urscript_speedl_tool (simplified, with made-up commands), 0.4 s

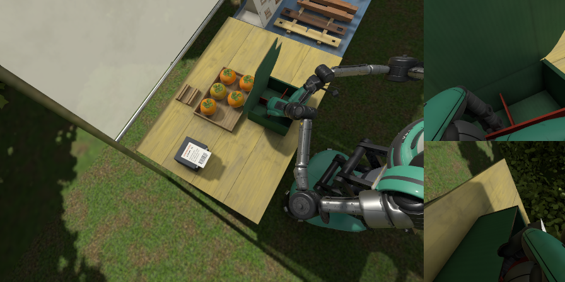R 258 964 479, -43 89 14, -44 -7 -89, 0, tips 15 38 124, 24 52 125, 6 51 125, -10 43 56, -22 42 51. L 199 936 486, 6 96 29, 87 9 -48, 0, tips 16 -38 124, 24 -50 125, 8 -52 125, -10 -43 56, -22 -42 51. Base. Camera 1809, -9 94 33, 100 10 0

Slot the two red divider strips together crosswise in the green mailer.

right: speedl(in_tool([0.000, 0.000, 0.000, 0.00, 0.00, 0.00]), a=5)
right: rq_move(255)
right: set_thumb([0.000, 0.000, 0.000])
right: set_index([0.000, 0.000, 0.000])
right: set_middle([0.000, 0.000, 0.000])
right: set_ring([0.000, 0.000, 0.000])
right: set_little([0.000, 0.000, 0.000])
left: speedl(in_tool([-0.006, 0.002, 0.017, -0.01, -0.02, 0.00]), a=5)
left: rq_move(255)
left: set_thumb([0.002, 0.000, 0.000])
left: set_index([0.000, 0.000, 0.000])
left: set_middle([-0.001, 0.003, -0.004])
left: set_ring([0.000, 0.000, 0.000])
left: set_little([0.000, 0.000, 0.000])
set_base([0.000, 0.000, 0.000])
